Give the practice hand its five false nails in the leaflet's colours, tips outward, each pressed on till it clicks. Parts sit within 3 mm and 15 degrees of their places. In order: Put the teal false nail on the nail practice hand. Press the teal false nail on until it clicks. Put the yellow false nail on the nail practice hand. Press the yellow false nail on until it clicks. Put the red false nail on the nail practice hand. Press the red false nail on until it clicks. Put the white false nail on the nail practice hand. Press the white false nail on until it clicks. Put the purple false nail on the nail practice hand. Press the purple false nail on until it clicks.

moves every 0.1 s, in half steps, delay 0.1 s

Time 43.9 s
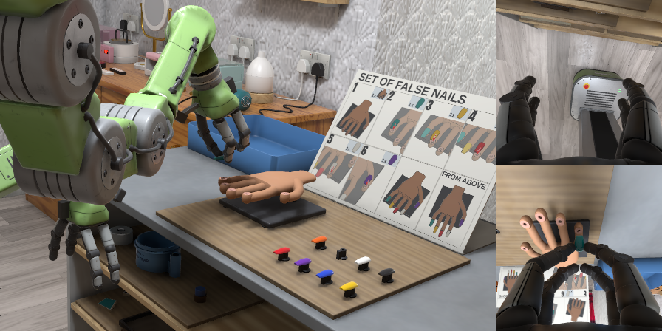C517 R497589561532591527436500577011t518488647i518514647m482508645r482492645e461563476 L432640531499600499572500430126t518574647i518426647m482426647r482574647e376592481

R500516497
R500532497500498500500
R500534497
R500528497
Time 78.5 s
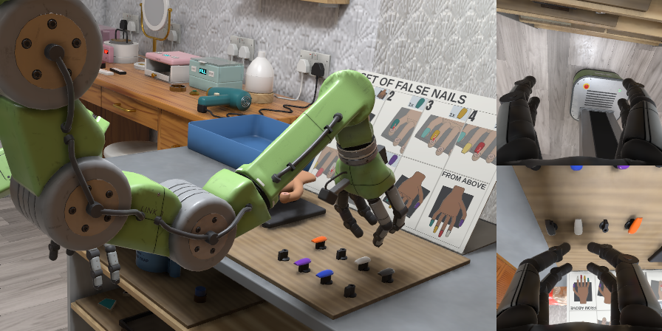C517 R558604504532590528436500577024t519480647i518520647m482520647r482480647e485581443 L432640531499600499572500430126t518574647i518426647m482426647r482574647e376593481

R498540497
R499530498
R499522498
R499514498
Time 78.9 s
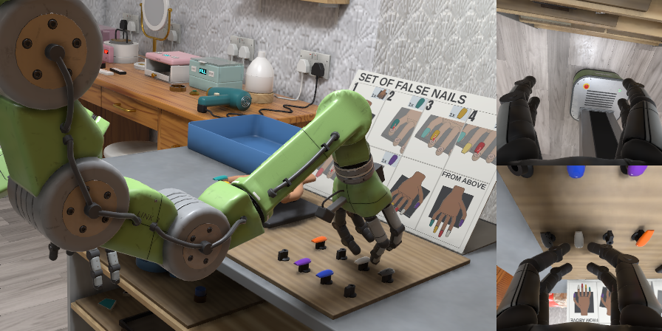C517 R558611504533591526436501577024t519480647i518520647m482520647r482480647e483583442 L432640531499600499572500430126t518574647i518426647m482426647r482574647e376593481

R499508498
R499504498
hold
hold
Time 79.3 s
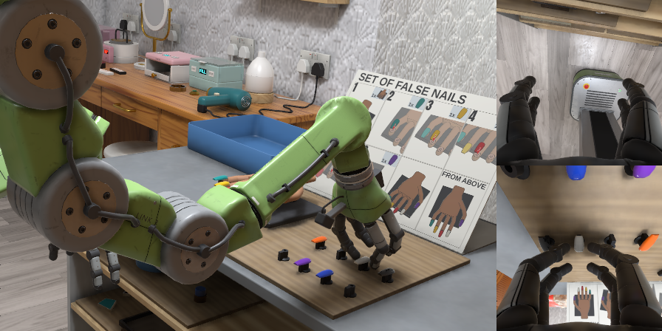C517 R558613504533591526436501577024t519480647i518520647m482520647r482480647e483584442 L432640531499600499572500430126t518574647i518426647m482426647r482574647e376593481

hold
Rt500506500i500494500m500495500r500505500
R498496501503500500500
Rt500506500i500494500m500495500r500505500
R499498498t500505500i500495500m500495500r500505500
Rt500504498i500495498m500496498r500504498
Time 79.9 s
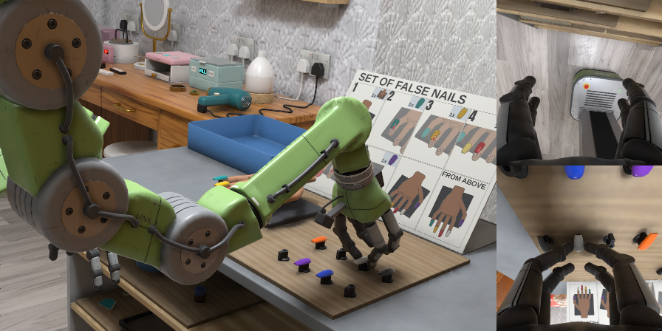C517 R558612504533591527436500577013t519486647i518515647m482515647r482485647e483584442 L432640531499600499572500430126t518574647i518426647m482426647r482574647e376593481

hold
Rt500505498i500493498m500496499r500504499
Ri500494498
hold
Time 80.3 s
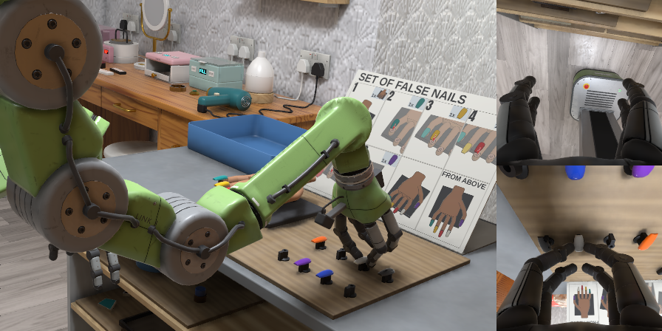C517 R558612504532591527436500577011t519487646i518514647m482511645r482489645e483584442 L432640531499600499572500430126t518574647i518426647m482426647r482574647e376593481

hold
R499492498
R497484500
R496468501
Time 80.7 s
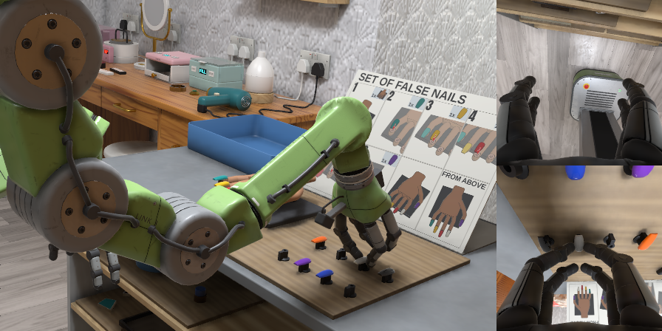C517 R558611504532591527436500577011t519487647i518514647m482509645r482491645e483584442 L432640531499600499572500430126t518574647i518426647m482426647r482574647e376593481

R491454504
R479442516
R462436526
R444436539
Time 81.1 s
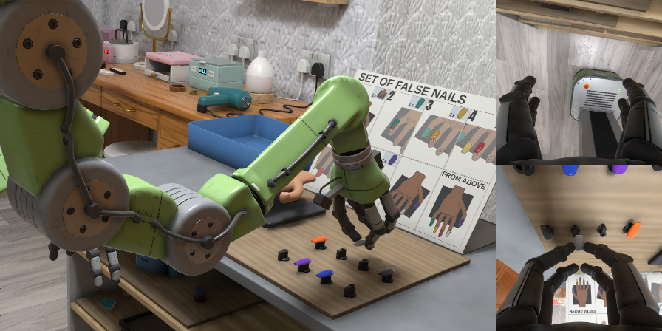C517 R556603506533590527436499577011t519487647i518514647m482509645r482491645e484581444 L432640531499600499572500430126t518574647i518426647m482426647r482574647e376593481

R430444550
R419456556
R416466558
R414476559
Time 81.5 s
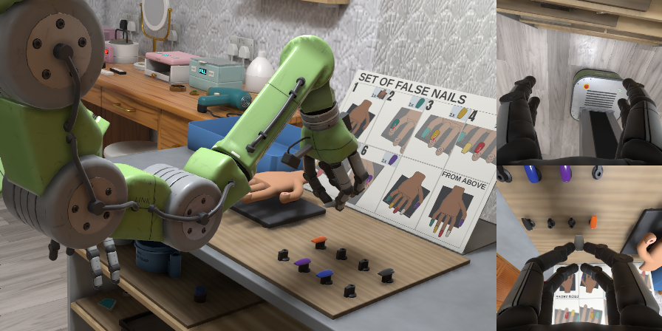C517 R540591517533590527437500577011t519487647i518514647m482509645r482491645e478576452 L432640531499600499572500430126t518574647i518426647m482426647r482574647e376593481

R414482562
R412490563
R413498560
R424502552
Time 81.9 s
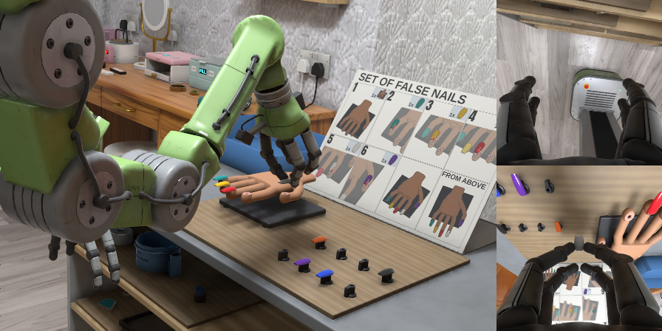C517 R524588530533591527437500577011t519487647i518514647m482509645r482491645e472574457 L432640531499600499572500430126t518574647i518426647m482426647r482574647e376593481

R437506542
R456506531
R470504520
R483502508
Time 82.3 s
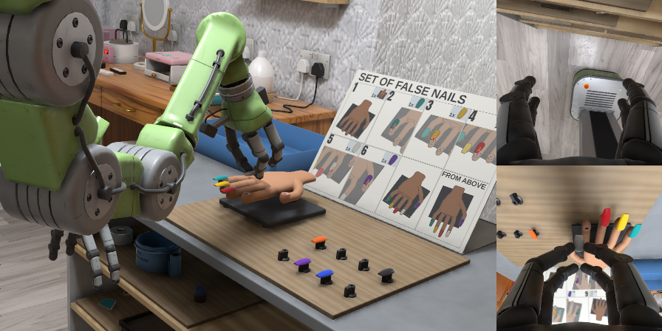C517 R510589540533591527437500577011t519487647i518514647m482509645r482491645e466574463 L432640531499600499572500430126t518574647i518426647m482426647r482574647e376593481

R492500503
R497498500
hold
hold
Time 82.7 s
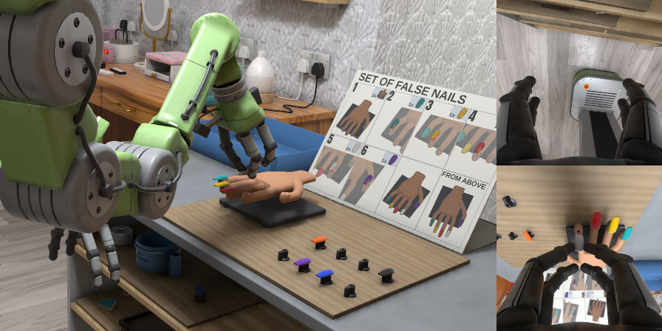C517 R508589541533591527436500577011t519487647i518514647m482509645r482491645e465574463 L432640531499600499572500430126t518574647i518426647m482426647r482574647e376593481

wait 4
R500498497
hold
hold
hold
R500516497
R500532497499498498500
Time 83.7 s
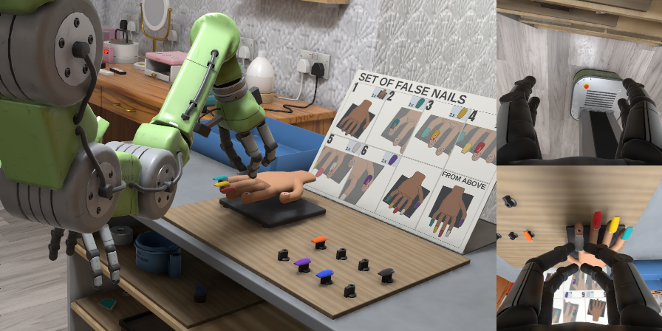C517 R508590541532591527436500577011t519487647i518514647m482509645r482491645e465575463 L432640531499600499572500430126t518574647i518426647m482426647r482574647e376593481

R502534499
R499528498500500500500
R499520498
R499514498
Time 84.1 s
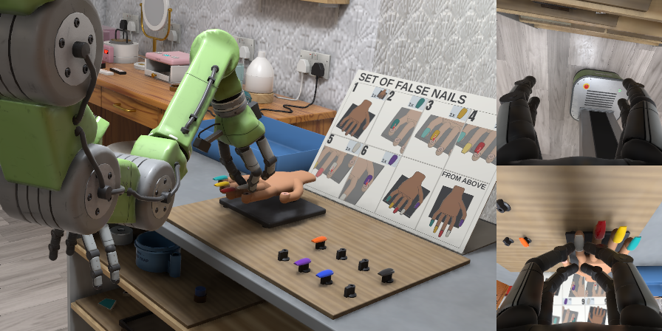C517 R508597541533591527436501577011t519487647i518514647m482509645r482491645e465578461 L432640531499600499572500430126t518574647i518426647m482426647r482574647e376593481

R499508498
R500506497
R500504497
R500504497
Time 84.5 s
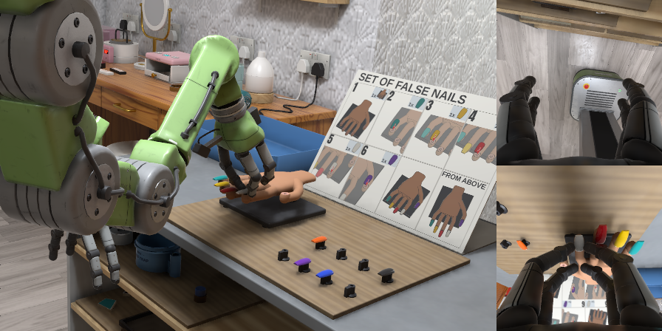C517 R508599541533591527436501577011t519487647i518514647m482509645r482491645e465579461 L432640531499600499572500430126t518574647i518426647m482426647r482574647e376593481

R499502498
hold
hold
R500498497505500504500t500503499i500495499
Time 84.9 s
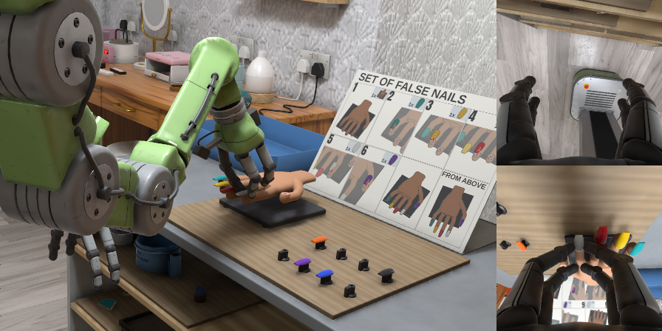C517 R508599541533591527436501577010t519487647i518514647m482509645r482491645e464579461 L432640531499600499572500430126t518574647i518426647m482426647r482574647e376593481

R501498494509500508500t500501500i500498500
R502498493509500508500t500499500i500501500m500501500r500499500
R502496496510500507500t500499500i500501500m500502500r500498500
Rt500498499i500502499m500503500r500497500
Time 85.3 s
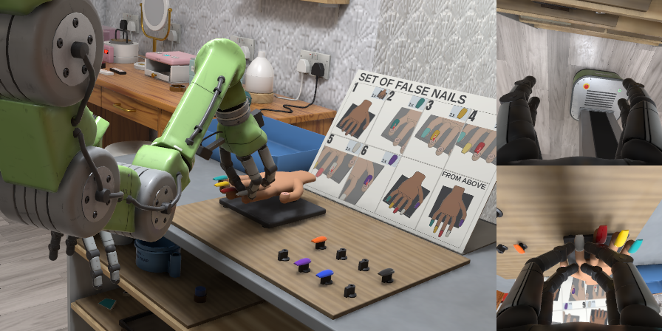C517 R509599541528591532436493577013t519486647i518515647m482509645r482491645e465580459 L432640531499600499572500430126t518574647i518426647m482426647r482574647e376593481

R500496497504500502500t500497499i500502499m500503500r500497500
R500494497502500503500t500497500i500503500m500503500r500497500
R500490497502500503500i500502500m500504500r500496500
R500484497505500504500m500504501r500496501
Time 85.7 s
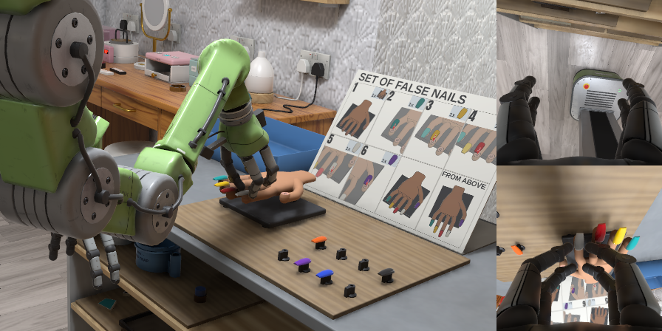C517 R509598541526590534436489576018t519483647i518517647m482513645r482487645e466581458 L432640531499600499572500430126t518574647i518426647m482426647r482574647e376593481

R500480497505500504500m500504501
R494482505505500504500r500498501
R488486514505500504500i500499500r500498501
R488494514
